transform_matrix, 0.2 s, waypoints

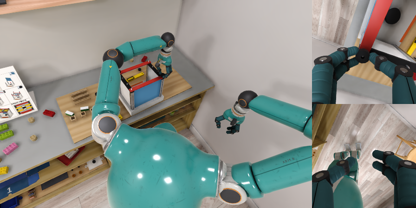R 298 -242 265, 3 1 -100, -6 -100 -1, 31, tips 0 -25 145, 12 23 147, -12 23 147. L 550 160 261, -1 0 -100, 34 94 0, 17, tips 0 17 145, 12 -18 146, -12 -16 146. Base. Camera -240 -3 1001, 59 13 -79, 32 -94 8
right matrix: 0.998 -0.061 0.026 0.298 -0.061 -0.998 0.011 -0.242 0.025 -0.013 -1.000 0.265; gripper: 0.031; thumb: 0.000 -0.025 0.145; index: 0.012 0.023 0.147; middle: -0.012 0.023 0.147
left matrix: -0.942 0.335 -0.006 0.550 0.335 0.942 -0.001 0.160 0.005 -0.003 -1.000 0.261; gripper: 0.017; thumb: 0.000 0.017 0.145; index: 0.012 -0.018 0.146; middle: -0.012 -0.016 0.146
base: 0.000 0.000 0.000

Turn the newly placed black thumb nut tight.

right matrix: 0.998 -0.061 0.026 0.298 -0.061 -0.998 0.012 -0.242 0.025 -0.013 -1.000 0.265; gripper: 0.030; thumb: 0.000 -0.024 0.145; index: 0.012 0.023 0.146; middle: -0.012 0.023 0.146
left matrix: -0.667 0.745 -0.005 0.551 0.745 0.667 0.001 0.159 0.004 -0.003 -1.000 0.262; gripper: 0.002; thumb: 0.000 0.004 0.140; index: 0.012 -0.007 0.142; middle: -0.012 -0.006 0.143
